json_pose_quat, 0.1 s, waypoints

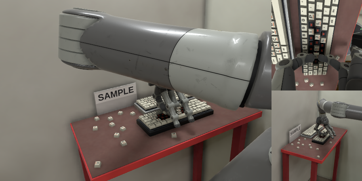R 561 -199 47, -7 1 -100, -98 21 7, 9, tips 0 -19 158, 30 111 168, 0 14 160, -30 111 168. Camera 44 319 443, 75 -55 -38, -61 -79 -8
{"arm": {"position": [0.561, -0.199, 0.047], "rotation": [0.024, 0.630, -0.776, -0.027], "gripper": 0.009, "thumb": [0.000, -0.019, 0.158], "index": [0.030, 0.111, 0.168], "middle": [0.000, 0.014, 0.160], "ring": [-0.030, 0.111, 0.168]}}

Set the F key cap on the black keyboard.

{"arm": {"position": [0.560, -0.199, 0.041], "rotation": [0.020, 0.630, -0.776, -0.025], "gripper": 0.000, "thumb": [0.000, -0.017, 0.157], "middle": [0.000, 0.010, 0.158], "ring": [-0.030, 0.111, 0.167]}}
